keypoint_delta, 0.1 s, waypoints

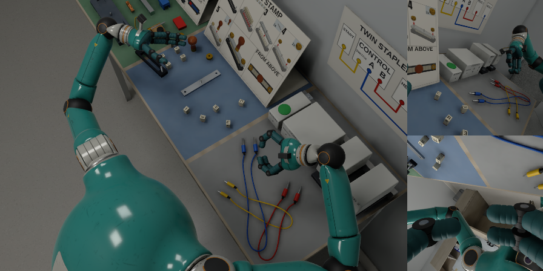R 91 1152 555, -72 59 36, 1 53 -85, 23, tips 0 -21 129, 12 18 130, -12 18 130. L -167 1058 878, 92 7 -38, -33 -39 -86, 126, tips 0 75 145, 12 -74 147, -12 -74 147. Base. Camera 1310, -6 88 47, 100 7 0

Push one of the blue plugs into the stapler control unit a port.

R480508538533550484510517466t500500501i500502501m500502501 L500500500 B501500500
